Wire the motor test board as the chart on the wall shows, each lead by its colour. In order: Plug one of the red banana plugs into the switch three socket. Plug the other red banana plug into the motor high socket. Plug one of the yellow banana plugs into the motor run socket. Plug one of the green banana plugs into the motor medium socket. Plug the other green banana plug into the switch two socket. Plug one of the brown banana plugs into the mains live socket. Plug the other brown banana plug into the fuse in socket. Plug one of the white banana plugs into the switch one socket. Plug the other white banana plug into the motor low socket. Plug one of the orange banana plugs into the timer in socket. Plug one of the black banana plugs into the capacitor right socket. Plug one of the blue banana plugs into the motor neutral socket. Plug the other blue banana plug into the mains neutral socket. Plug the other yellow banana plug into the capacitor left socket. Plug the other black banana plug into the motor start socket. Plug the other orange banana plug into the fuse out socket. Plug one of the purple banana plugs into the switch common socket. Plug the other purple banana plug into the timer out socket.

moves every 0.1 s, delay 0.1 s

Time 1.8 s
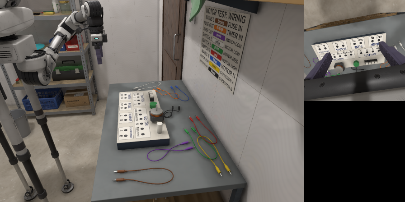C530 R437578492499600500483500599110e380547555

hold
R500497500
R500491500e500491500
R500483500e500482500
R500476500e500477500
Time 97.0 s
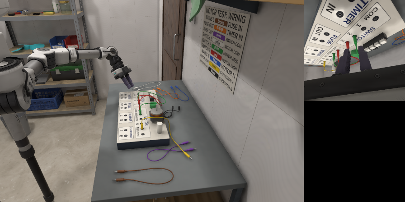C530 R469628517548581468554502584020e376567474

R496480461499497516500e494462494
R500489448499497519500e501458493
R503495439500496520500e507459492
R504500435500496520500e510471494
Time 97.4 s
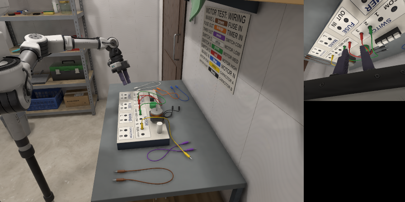C530 R466619503530590469548514586034e374551472

R505501434500496520500e513486498
R505501434501496519500e517497502
R505501435502496519500e522499503
R505501434502495519500e529500503
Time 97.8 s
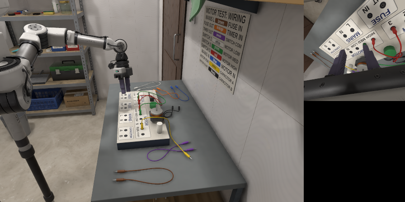C530 R467618475505596471537525590040e378543470

R506501434503495519500e535502503
R505501435503496519500e542508503
R505501435504496519500
R505501434504496518500
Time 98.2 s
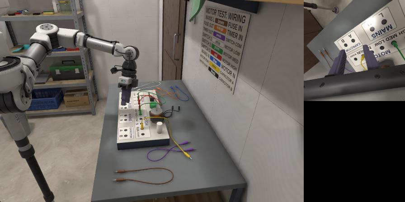C530 R469619447480595476524528593040e393544471

R506501434505496518500
R506501435506496518500e561507487
R505501435506496518500
R505506439507496518500
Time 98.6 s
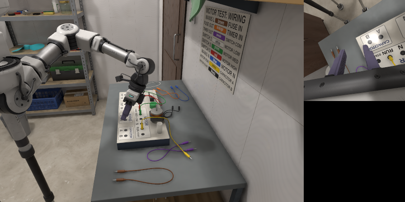C530 R471619419457588482511525596040e418544467

R505514446508496518500
R504525455508497518500e557519469
R503536464508497517500e553521465
R502541473508498516500e546526466
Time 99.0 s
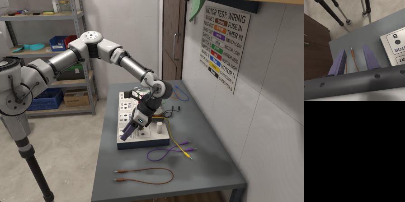C530 R473625396435575490500514599040e444550455

R502540480508498514500e536532471
R502533486506499510500e525529478
R501523491504499506500e516520484
R500512495502499503500e508508491
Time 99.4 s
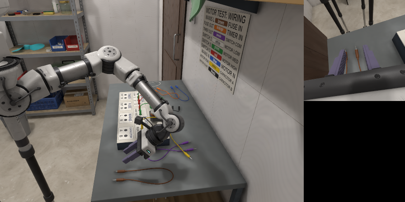C530 R473641387421561496496502600040e460563442

R500505498e503505497
R501501500500500500500e500501500
hold
hold
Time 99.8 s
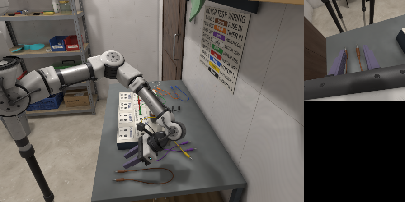C530 R473644386419559496496500600040e462565439

R497506501500500500484
R493513502
R490520503500500501500
R489524503
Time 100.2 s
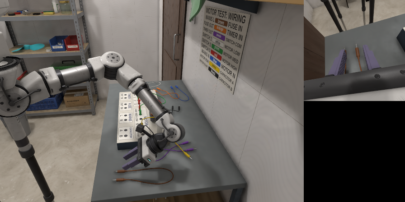C530 R472647386419559496496500600040e462567440

R491523502500500501500e501512499
R494518501
R498511500
R499507500
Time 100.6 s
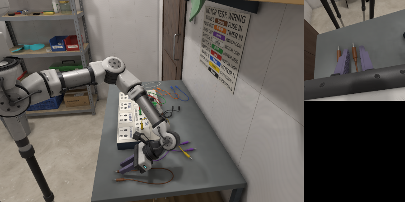C530 R468656387418557497496500600024e462572440

hold
R500501500
R500501500500500500476
hold
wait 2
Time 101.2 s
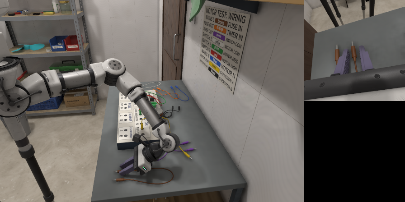C530 R468658387418557497496500600024e462573440

hold
hold
hold
hold
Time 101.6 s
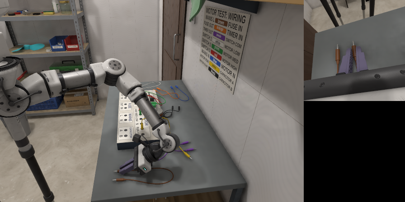C530 R468658387418557497496500600010e462573440

hold
Re498504502
Re495511505
Re493516507
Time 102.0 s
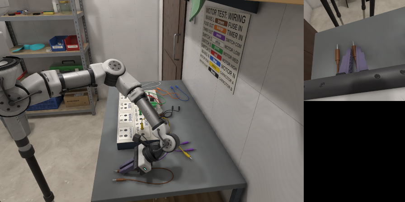C530 R468658387418557496496500600010e461574440

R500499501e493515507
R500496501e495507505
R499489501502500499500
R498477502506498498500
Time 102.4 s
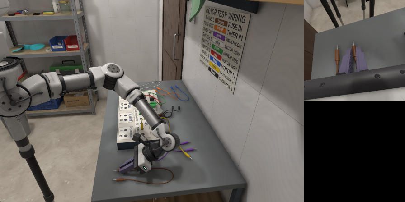C530 R468656387418557497496500600010e459579443

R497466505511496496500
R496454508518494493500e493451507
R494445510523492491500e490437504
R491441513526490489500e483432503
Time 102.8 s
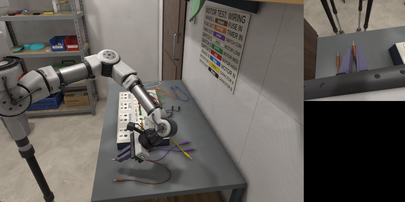C530 R467640390424564504488480597010e457566446

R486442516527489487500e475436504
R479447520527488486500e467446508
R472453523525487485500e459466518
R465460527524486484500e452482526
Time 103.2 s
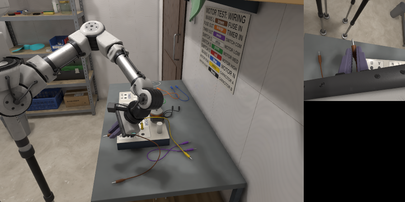C530 R460617397437575520465450579011e446539448

R462467533523486483500e446488528
R465475539522485482500e441483522
R471483545522484480500e438488520
R479492552521484479500e436500521
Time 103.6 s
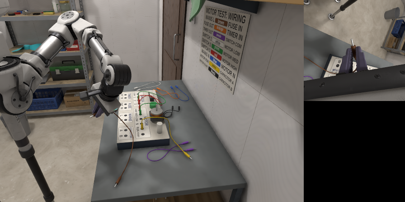C530 R445604412453581534436442550009e423531459

R488500557519484478500e438514521
R500507557517485477500e447522518
R511512555515486477500e459520511
R523517554513486478500e473513506
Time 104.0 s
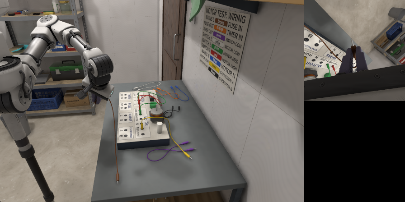C530 R442605435471584547411459518009e397535468

R532520552512487479500
R536524550510489480500
R535527546508491481500
R529532539506493485500
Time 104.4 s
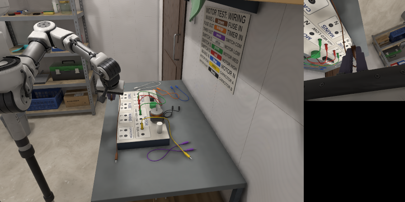C530 R455614457486582556401486496009e390541470

R523537531504495490500e505522507
R516540522502498494500
R510538515
R506532509
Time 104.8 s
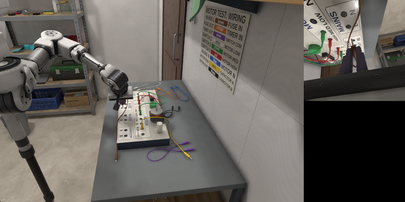C530 R463629468493580559401500489009e392550473

R504524504
R502515501e505506501
R500508500500500500500
hold
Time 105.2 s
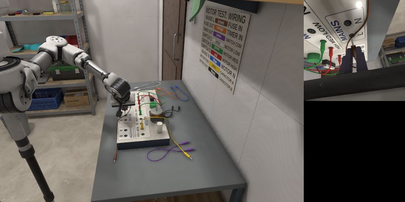C530 R464637470493580559401500489009e394557474

R500501500
hold
hold
hold
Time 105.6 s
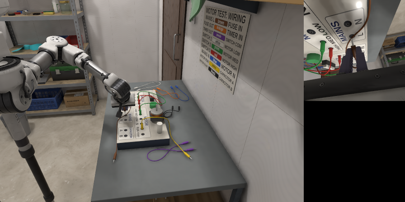C530 R464638470493580559401500489009e394557474

hold
hold
hold
hold
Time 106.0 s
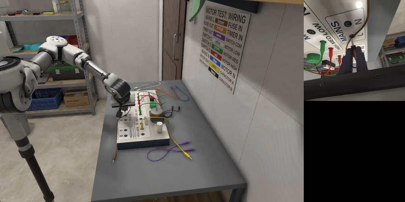C530 R464638470493580559401500489009e394557474

hold
hold
hold
hold
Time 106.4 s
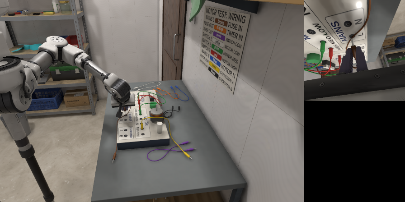C530 R464638470493580559401500489009e394557474

hold
hold
hold
hold
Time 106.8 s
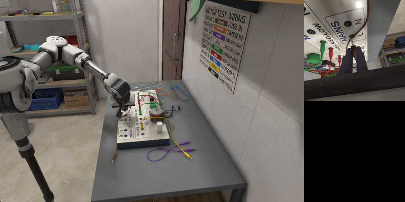C530 R464638470493580559401500489009e394557474

hold
hold
hold
hold
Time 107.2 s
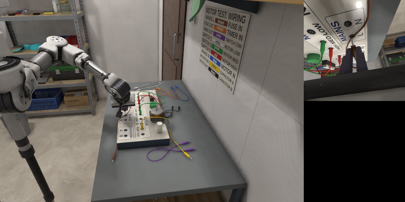C530 R464638470493580559401500489009e394557474

hold
hold
hold
hold
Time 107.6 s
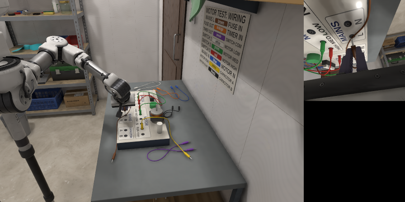C530 R464638470493580559401500489009e394557474

hold
hold
hold
R500501501503500500500
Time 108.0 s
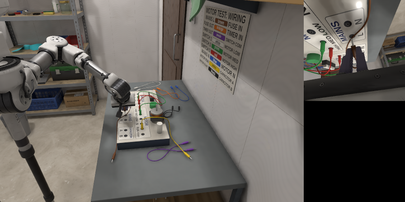C530 R464638470493580559401500489009e394557474

R500501501507500501500
R500502501510500502500
R501502502513500503500
R500502502514500504500
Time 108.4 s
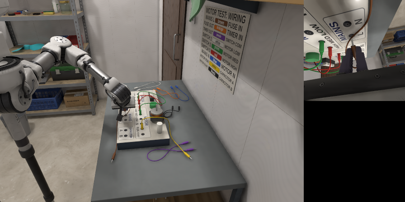C530 R464638471492573568401499489009e398557474

R500502502514500503500
R500502502512500502500e521502497
R500501501508500502500
R500500500504500501500
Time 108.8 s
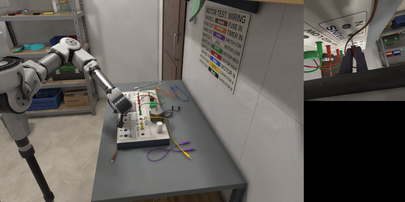C530 R464639471490559580401498489009e408559473

R500500500
hold
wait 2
R500498500500500501500
R500495500499501502500
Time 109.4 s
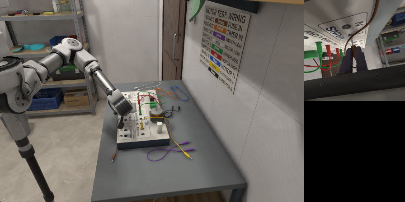C530 R464639471489557581401497489009e410559472

R499491501498504505500
R498488502496507509500
R498486502493512515500e491475497
R498486502491516520500e489469496
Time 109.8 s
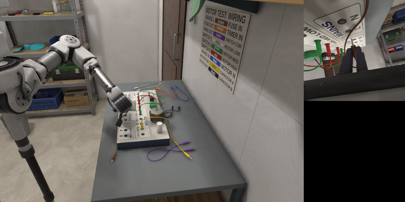C530 R464636472489559580401489495009e409555472

R498486504489519522500e487469494
R498487504488521523500e483473495
R497488505488523523500e477485498
R497489506489524523500e472500503
